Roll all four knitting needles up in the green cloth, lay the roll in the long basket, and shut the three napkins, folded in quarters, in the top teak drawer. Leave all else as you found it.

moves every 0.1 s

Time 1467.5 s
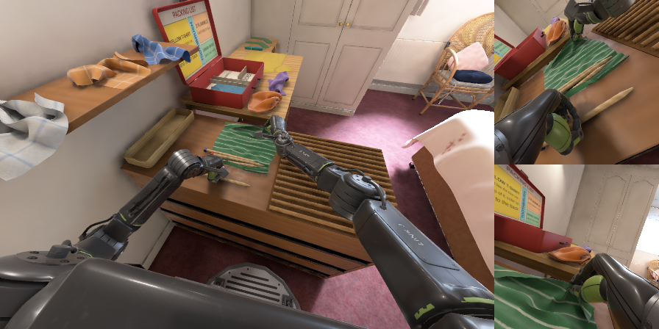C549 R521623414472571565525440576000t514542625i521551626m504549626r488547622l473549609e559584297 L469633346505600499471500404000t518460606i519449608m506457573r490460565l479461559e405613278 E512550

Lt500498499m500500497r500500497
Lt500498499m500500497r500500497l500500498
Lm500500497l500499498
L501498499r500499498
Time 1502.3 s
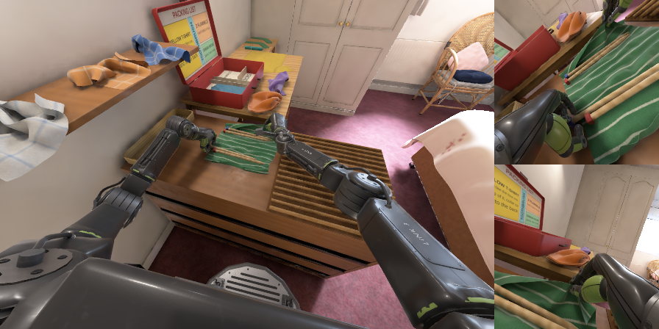C550 R521621413472571565525440576000t514542625i521551626m504549626r488547622l473549609e561582297 L456635389505600499463501407011t517472606i518434608m506457574r490460566l479461559e412602300 E512550

L501504499
L501503499
L500501499
hold
hold
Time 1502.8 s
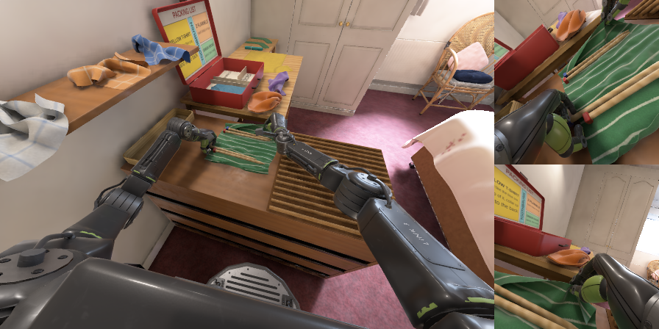C550 R521621413472571565525440576000t514542625i521551626m504549626r488547622l473549609e561582297 L456637389505600500463502407011t517472606i518434608m506457574r490460566l479461559e412602300 E512550

Lt500496500i500505500
hold
Lt500496500i500505500
Li500499500
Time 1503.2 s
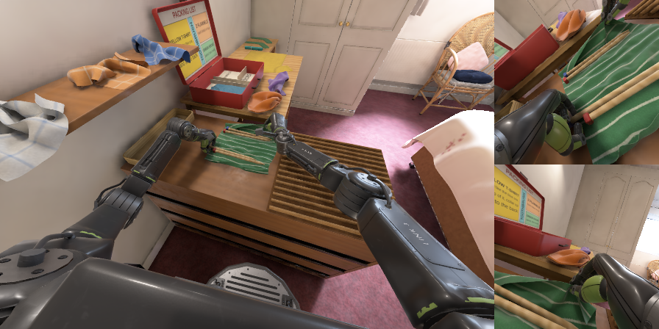C550 R521621413472571565525440576000t514542625i521551626m504549626r488547622l473549609e561582297 L456637389505600500463502407005t518467606i518438608m506457573r490460566l479461559e412602300 E512550

Lt500498500
Lt500502500i500502499
Lt500501499i501505498m500499500r500500499
Lt500497498i501508497m501500497r500500497l501499498
Lt501495497i502508497
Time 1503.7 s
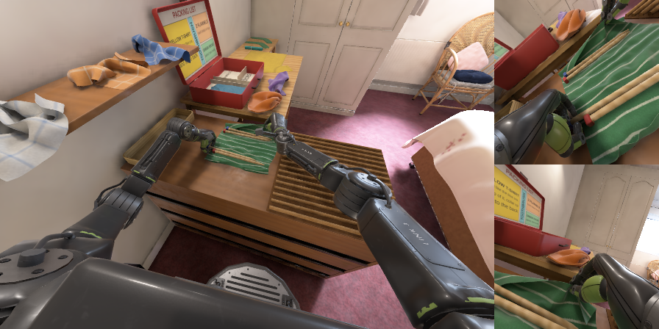C550 R521621413472571565525440576000t514542625i521551626m504549626r488547622l473549609e561582297 L456637389505600499463501407003t517467606i518441607m506457572r490460565l479461558e412602300 E512550

Lt501495498i501506498m500500497r500500497l501500497
Lt501495498m500500497r500500497l500500498
Lt500495498i500505498m500500497l500500498
Lt500494498m500500497r500500497l500500498
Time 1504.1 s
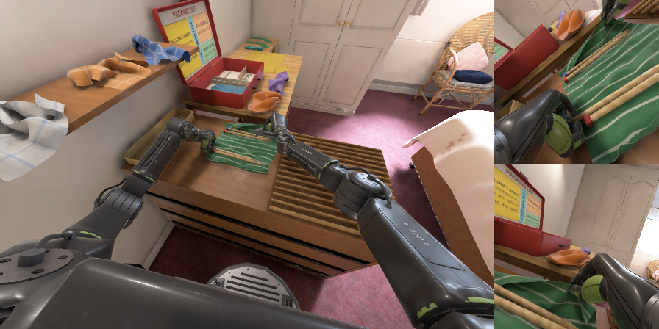C550 R521621413472571565525440576000t514542625i521551626m504549626r488547622l473549610e561582297 L456637389505600499463501407000t518465605i519443607m507457568r490460561l479461555e412602299 E512550

Li501506498m500500497l501499498
Lm500500497r500499497l500499498
hold
Lm500499498r500499498l500499498
hold
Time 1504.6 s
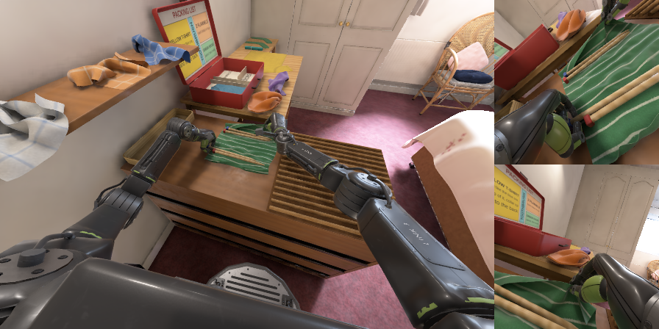C550 R521621413472571565525440576000t514542625i521551626m504549626r488547622l473549609e561582297 L456637389505600500463502407000t518465606i519443607m507456564r490459557l478459552e412602300 E512550

hold
L501497500m500499499r500499499l500499499
L501495500
L501493500
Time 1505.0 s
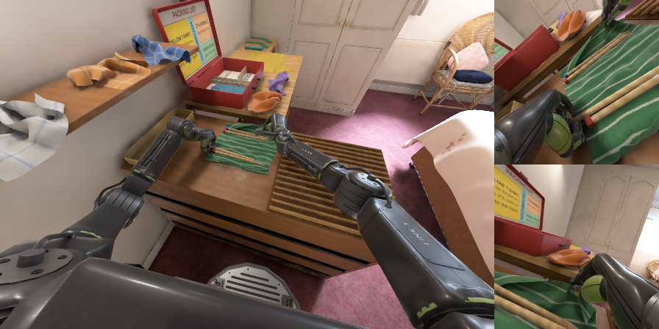C550 R521621413472571565525440576000t514542625i521551626m504549626r488547622l473549609e561582297 L456636389505600499463501407001t518465606i519443607m507455563r490458556l478458551e412602300 E512550

L501491500501500500500
L501491501
L501491501
L501491501
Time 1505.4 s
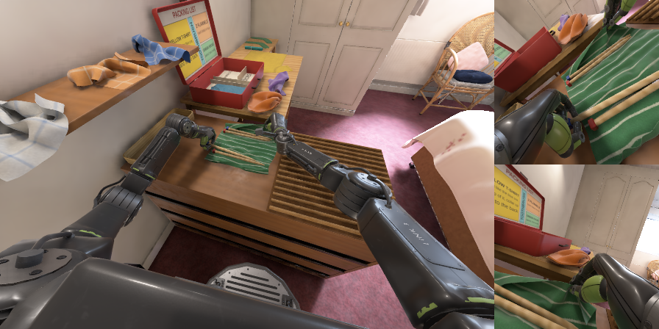C550 R521621413472571565525440576000t514542625i521551626m504549626r488547622l473549609e561582297 L456633390505600500463502407001t517465606i519443607m507455563r490458556l478458551e412601301 E512550

L501491501501500500500
L501493500
L501495500
hold
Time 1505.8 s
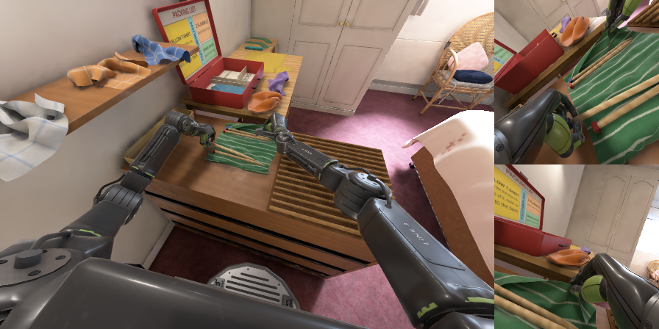C550 R521621413472571565525440576000t514542625i521551626m504549626r488547622l473549609e561582297 L456631391505600501463503407001t517465606i519443607m507455563r490458556l478458551e412600301 E512550

L501498499
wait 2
L501499501501500499500
L502499503
L503499505502499498500
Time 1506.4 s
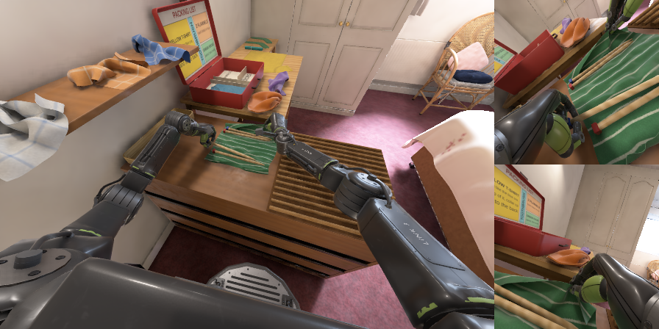C550 R521621413472571565525440576000t514542625i521551626m504549626r488547622l473549610e561582297 L456631391506600502463504407001t517465606i519443607m507455563r490458556l478458551e413600302 E512550

L503498506502499498500
L503498506502499498500
L504498507503500498500
L504499508503500498500
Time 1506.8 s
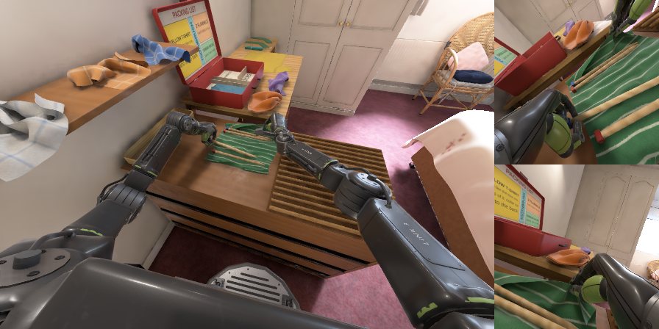C550 R521621413472571565525440576000t514542625i521551626m504549626r488547622l473549609e561582297 L458631395510599505464508407001t517465606i519443607m507455563r490458556l478458551e414601302 E512550

L504499508503499498500
L504498508503499498500
L504498507502499498500
L504499507502499497500
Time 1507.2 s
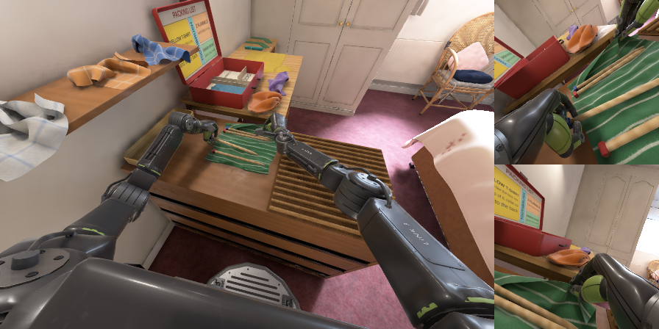C550 R521621413472571565525440576000t514542625i521551626m504549626r488547622l473549609e561582297 L459631399513599509466512407001t517465606i519443607m507455563r490458556l478458551e417601304 E512550

L504499507503499497500
L504499508503499498500
L505498508503500499500
L506498508503500498500
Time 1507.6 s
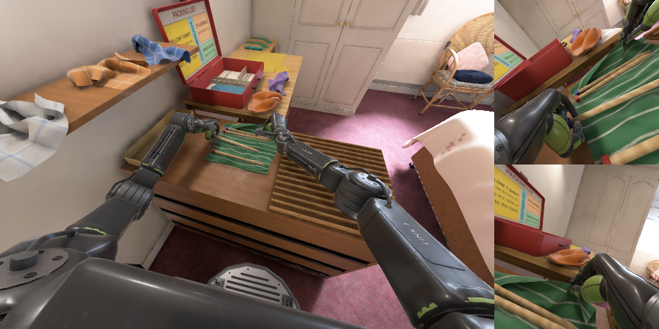C550 R521621413472571565525440576000t514542625i521551626m504549626r488547622l473549609e561582297 L461631403516598512467517407001t517465606i519443607m507455563r490458556l478458551e419601305 E512550

L506499507503499498500
L506500507503499498500
L506499508503499498500
L506499508503499498500
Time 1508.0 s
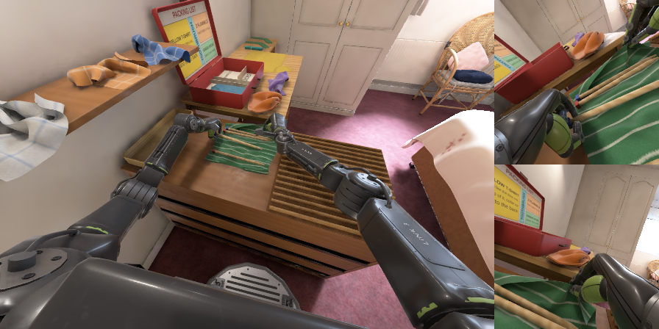C550 R521621413472571565525440576000t514542625i521551626m504549626r488547622l473549609e561582297 L464631407519597516469522408001t517465606i519443607m507455563r490458556l478458551e422600306 E512550

L507499508503500498500
L506499507503500498500
L506498506502499498500
L505499505502499498500
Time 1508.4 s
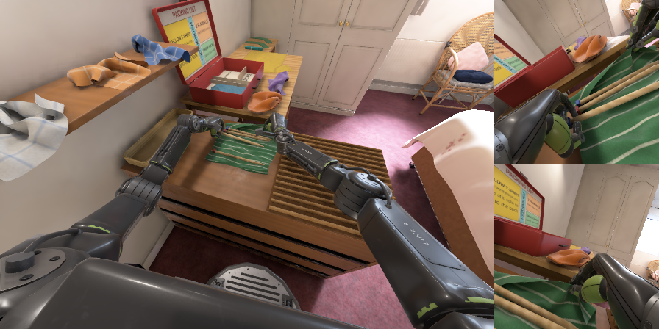C550 R521621413472571565525440576000t514542625i521551626m504549626r488547622l473549609e561582297 L466631410522596520470526408001t517465606i519443607m507455563r490458556l478458551e425600307 E512550

L505499505502500499500
L504499504502500499500
L503498503
L502498501
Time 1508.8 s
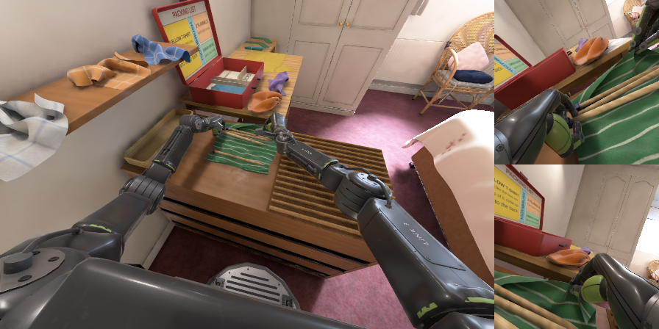C550 R521621413472571565525440576000t514542625i521551626m504549626r488547622l473549609e561582297 L468632412523595522471528409001t517465606i519443607m507455563r490458556l478458551e427600308 E512550

hold
hold
hold
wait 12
L502499499501499500500
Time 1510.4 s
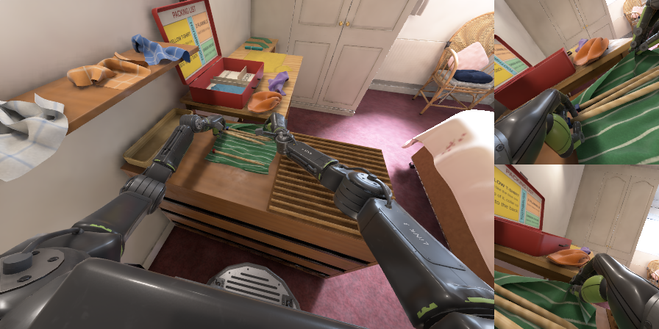C550 R521621413472571565525440576000t514542625i521551626m504549626r488547622l473549609e561582297 L468632413523595522471529409001t517465606i519443607m507455563r490458556l478458551e427600308 E512550

L504499500
L506499500500499500500
L506498500501498500500
L506499500501498500500t502494498i501506496r499499500
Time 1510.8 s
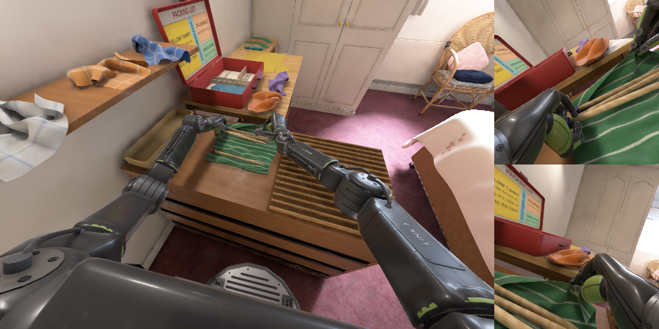C550 R521621413472571565525440576000t514542625i521551626m504549626r488547622l473549609e561582297 L470632413523594524473530408001t517465606i519443607m507455563r490458556l478458551e428600308 E512550

L506500500501498500500
L506499500501498500500
L506500499500498500500
L505500499
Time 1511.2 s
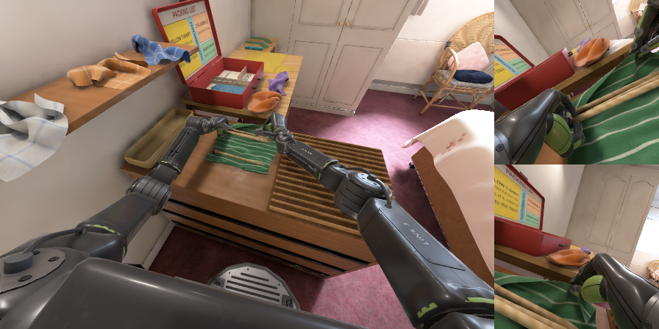C550 R521621413472571565525440576000t514542625i521551626m504549626r488547622l473549609e561582297 L473632414522594525476530408001t518465606i519444607m507455563r490457556l478458551e430601308 E512550

L504500499500499500500
L504499499
L505500499
L504501499500499500500
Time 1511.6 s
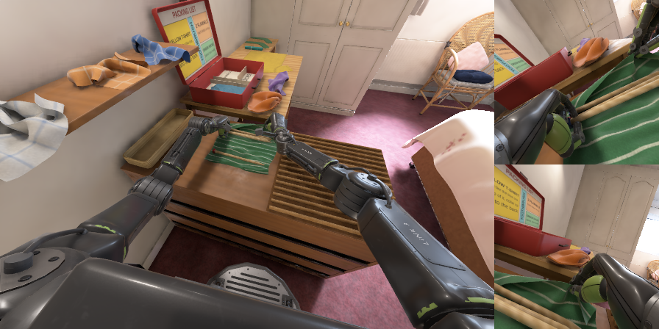C550 R521621413472571565525440576000t514542625i521551626m504549626r488547622l473549609e561582297 L474633414522594525476530408001t518465606i519444607m507455563r490457556l478458551e432601308 E512550

L504500499
L503500498
L502501499
L501500499
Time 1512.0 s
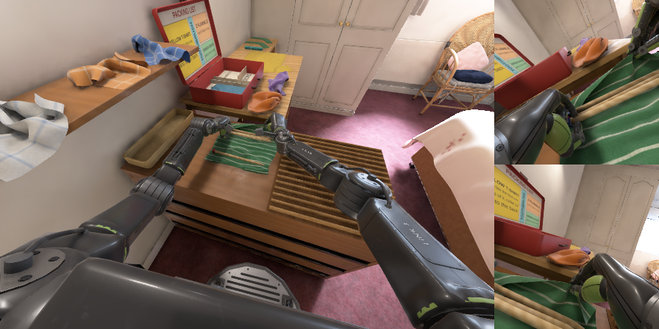C550 R521621413472571565525440576000t514542625i521551626m504549626r488547622l473549610e561582297 L475634414522594525477530407001t518465606i519444606m507455563r490457556l478458551e432601308 E512550

hold
hold
hold
Li501505499
Lt501496498i501503499
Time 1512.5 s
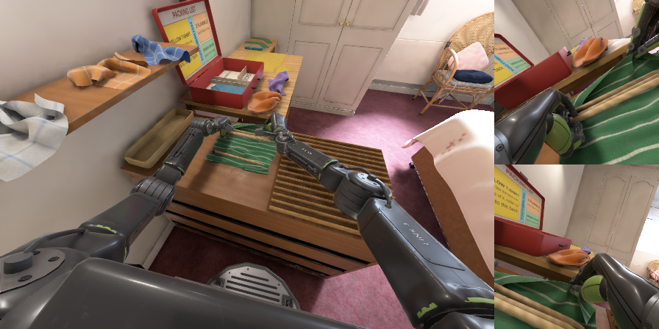C550 R521621413472571565525440576000t514542625i521551626m504549626r488547622l473549609e561582297 L475634414522594525477530407001t518466606i519444606m507455563r490457556l478458551e433601308 E512550

L500500499t500499499i500501499
L500500498t500501500i500499499
Lt500502500i500499500
Lt500501500
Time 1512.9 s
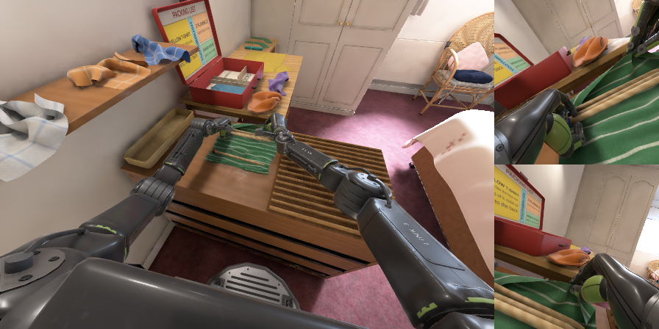C550 R521621413472571565525440576000t514542625i521551626m504549626r488547622l473549609e561582297 L475634413522594525477530407004t518467607i519442606m507455563r490457556l478458551e432602308 E512550

Lt500503500i499498500
Lt500504501i499496500
Lt500503500
Lt500501500m500501503r500501502l500501501
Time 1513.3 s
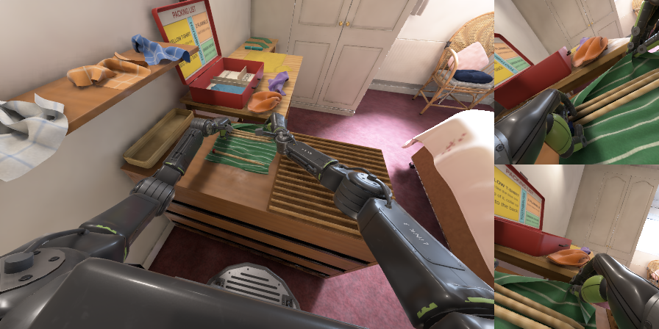C550 R521621413472571565525440576000t514542625i521551626m504549626r488547622l473549609e561582297 L475634413522594525477530407009t518471607i518438606m507455563r490457556l478458551e432602308 E512550

Lt500499499i500498501m500501507r500501504l501503503
Lm500502507l500501504
Lm500500506r500501506l500501503
Li500499501m500500505l501501505
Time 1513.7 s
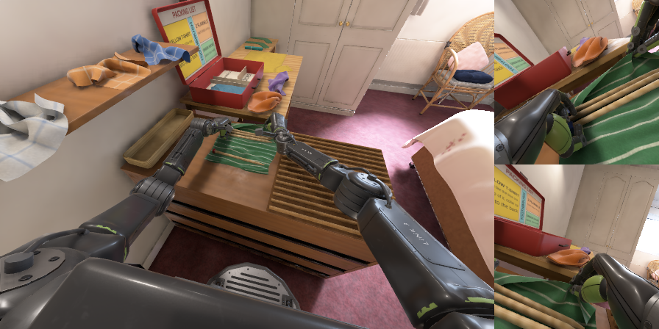C550 R521621413472571565525440576000t514542625i521551626m504549626r488547622l473549609e561582297 L475634413522594525477530407008t518470606i518437607m507457571r490459562l478460555e432602308 E512550

Lr500501505
Lr500500502l501500503
Lr500500501
L501495498r500500501l500500501
L501491498
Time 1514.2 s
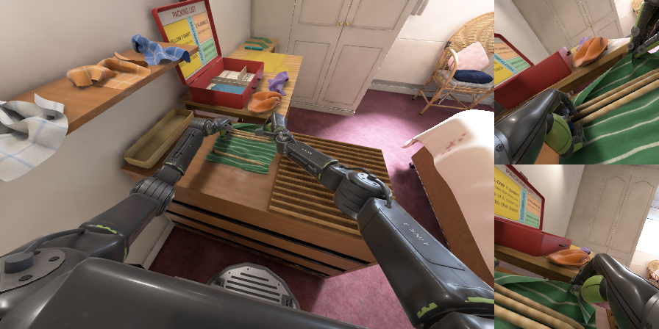C550 R521621413472571565525440576000t514542625i521551626m504549626r488547622l473549609e561582297 L475633413522594525477530407008t518470606i518436608m507457574r490459566l479461559e432602308 E512550

L501488498499500500500
L501486497498501500500
L501486496
L501489495498501501500
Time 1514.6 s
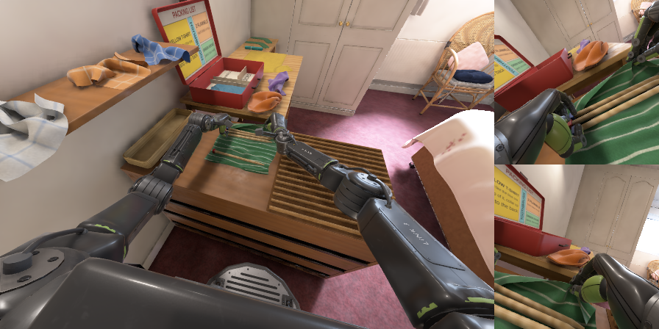C550 R521621413472571565525440576000t514542625i521551626m504549626r488547622l473549609e561582297 L475628412522595524476529407008t518470606i518436608m507457574r490460566l479461559e431601309 E512550

L502493492497501502500
L503493488497502502500i499499500
L503495482496502503500
L504495478494501503500
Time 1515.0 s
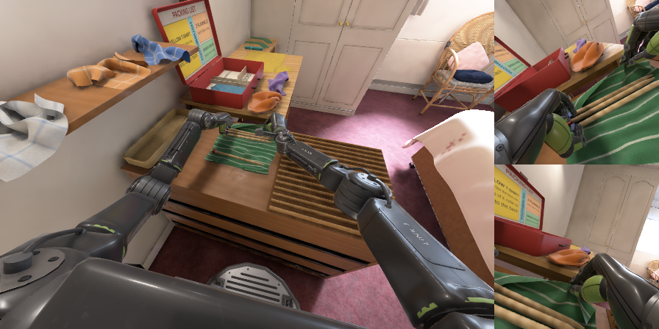C550 R521621413472571565525440576000t514542625i521551626m504549626r488547622l473549609e561582297 L476626407520596518474523406009t518470606i518435608m507457574r490460566l479461559e430601308 E512550

L505495475494501504500
L505496473494502504500
L505498473494502504500
L504498474494502503500t500501500
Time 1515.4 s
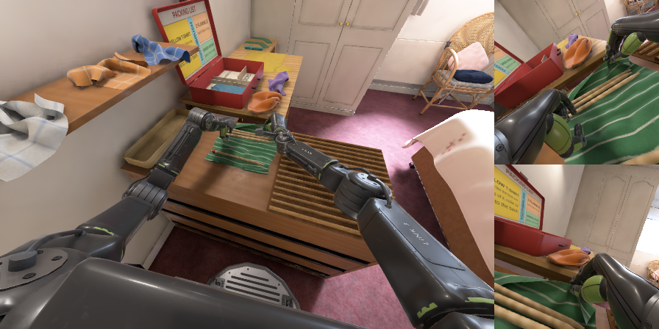C550 R521621413472571565525440576000t514542625i521551626m504549626r488547622l473549609e561582297 L478625396514598510471513405009t518470606i517435608m507457574r490460566l479461559e427603306 E512550

L504500475495501503500
L505501477496501502500
L506504476496501502500
L506506476496501502500
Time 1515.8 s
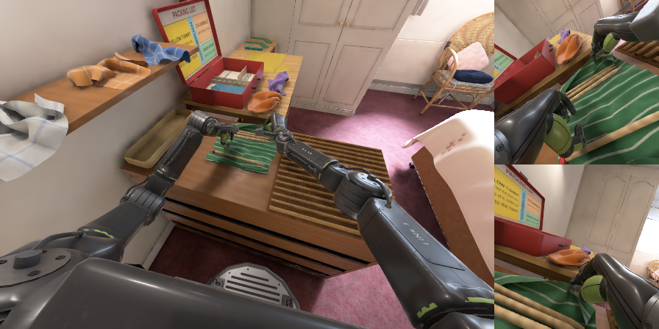C550 R521621413472571565525440576000t514542625i521551626m504549626r488547622l473549609e561582297 L479626385511599503469506405010t518471606i517435608m507457574r490460566l479461559e425606302 E512550

L506507477496501502500
L505506479496501502500
L504505483
L503504487498500501500
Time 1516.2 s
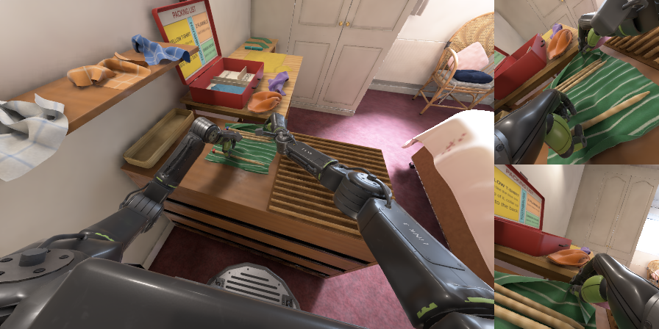C550 R521621413472571565525440576000t514542625i521551626m504549626r488547622l473549609e561582297 L481629377509600498468501405010t518471606i517435608m507457574r490460566l479461559e424608299 E512550

L502502492
hold
hold
hold
L500500500
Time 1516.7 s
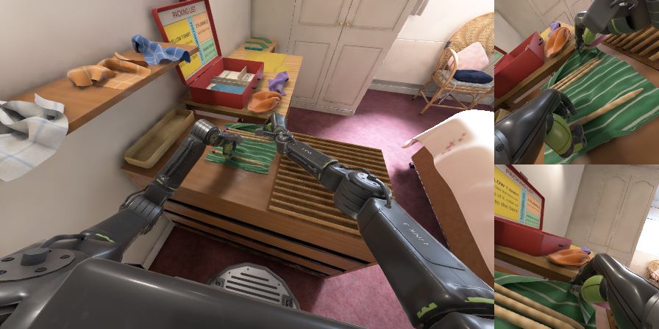C550 R521621413472571565525440576000t514542625i521551626m504549626r488547622l473549609e561582297 L481630375508600497468499405010t518471606i517435608m507457574r490460566l479461559e424609298 E512550

L500503500
L501505499500501501500
L501505499
L501505499501501500500
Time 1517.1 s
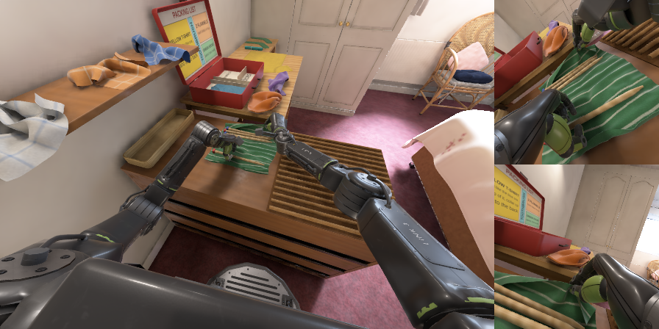C550 R521621413472571565525440576000t514542625i521551626m504549626r488547622l473549609e561582297 L481632375507600497467499406010t518471606i517435608m507457574r490460566l479461559e424609298 E512550

L501506499501502500500
L500506499
L500505499500501501500
L500504499
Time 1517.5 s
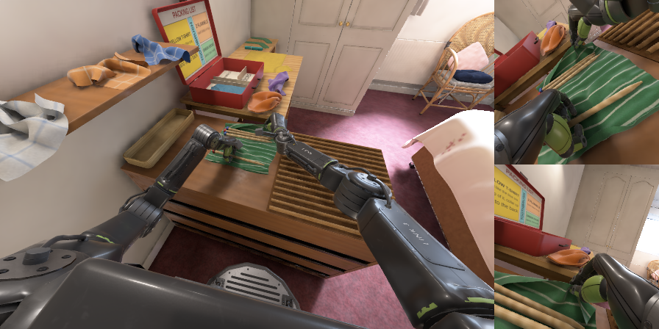C550 R521621413472571565525440576000t514542625i521551626m504549626r488547622l473549609e561582297 L481635375507600497465500406010t518471606i517435608m507457574r490460566l479461559e424610297 E512550

L501503499
hold
hold
hold
Lt500495500i501505500
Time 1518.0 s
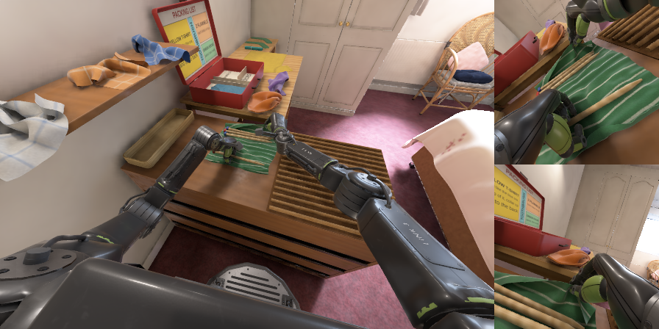C550 R521621413472571565525440576000t514542625i521551626m504549626r488547622l473549609e561582297 L481637375506600497465500406010t518471606i517435608m507457574r490460566l479461559e424610297 E512550

hold
Li501505500
Li500505500
Lt499499500i500505500
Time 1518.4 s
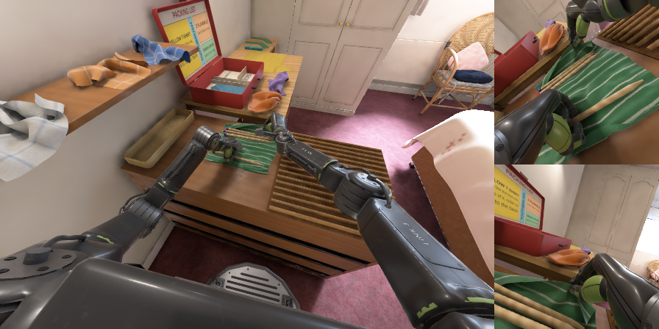C550 R521621413472571565525440576000t514542625i521551626m504549626r488547622l473549609e561582297 L481637375507600497465500406002t518466606i518441608m507457574r490460566l479461559e424610297 E512550

Lt500502500i500501499
Lt500498499i501504498r500500499l500500499
Lt500495498i501506497m500500497r500500497l501500497
hold
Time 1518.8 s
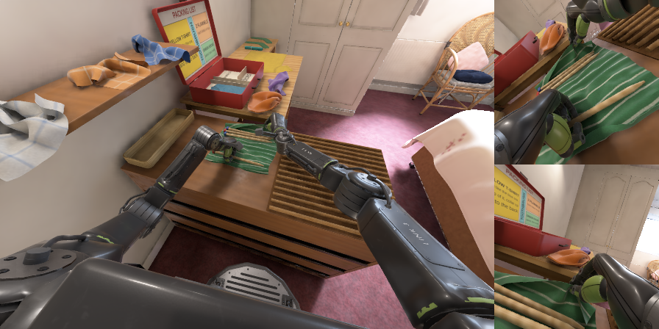C550 R521621413472571565525440576000t514542625i521551626m504549626r488547622l473549609e561582297 L481637375507600497465500406001t518466606i519444608m507457573r490460565l479461558e424610297 E512550

Lt501495498m500500497r500500497l501499497
Lt501495498i501505498m500500497r500500497
Lm500500497r500500497l500500498
Lt500494497i501506497m500500497r500500497l500500498
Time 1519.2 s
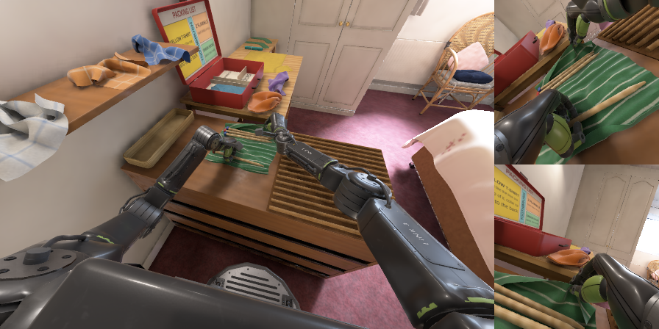C550 R521621413472571565525440576000t514542625i521551626m504549626r488547622l473549609e561582297 L481637375507600497465500406001t518466606i519444608m507457569r490460561l479460555e424610297 E512550

hold
Lm500500497r500499497l500499498
hold
Lm500500497r500499498l500499498
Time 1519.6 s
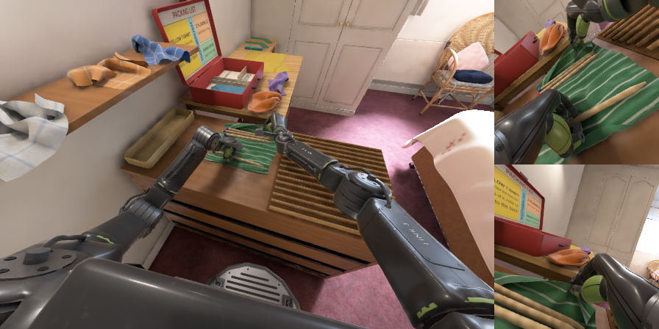C550 R521621413472571565525440576000t514542625i521551626m504549626r488547622l473549609e561582297 L481637375507600497465500406000t517466606i519444608m507456565r490459558l479460552e424610297 E512550

L500498500
L500496500
L501493500m500498499r500499499l500499499
L501491499501500500500
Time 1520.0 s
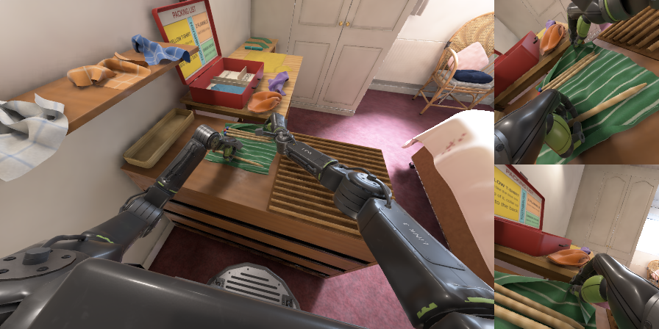C550 R521621413472571565525440576000t514542625i521551626m504549626r488547622l473549609e561582297 L481636375506600497465499406000t517466606i519444608m507456563r490459557l478459551e424610297 E512550

L501490499
L500490500501500500500
L501490500
L501490500
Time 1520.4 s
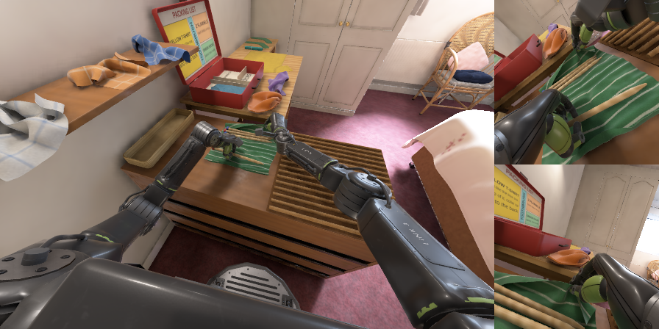C550 R521621413472571565525440576000t514542625i521551626m504549626r488547622l473549609e561582297 L481632375507600498465501406001t517466606i519444608m507455563r490458556l478458551e424609298 E512550

L501491500
L501493500
L500496499
hold
